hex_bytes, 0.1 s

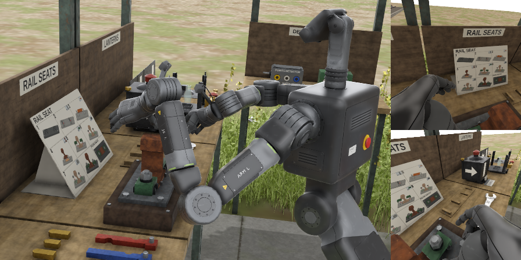R -18 583 1717, -63 77 -10, -17 0 99, 47, tips 15 5 124, 15 89 126, 6 44 74, -10 40 66, -21 39 59. L -141 475 1474, 10 77 63, 99 0 -15, 96, tips 15 12 123, 21 -106 124, 4 -106 125, -13 -107 122, -28 -104 102. Base. Camera 794, 2 31 95, 100 -6 0

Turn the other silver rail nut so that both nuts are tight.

7FC8067F680080080082C800800800800800800800800800800800800800800800800800800800800800000800800800800800800800800800800800800800800800800800800
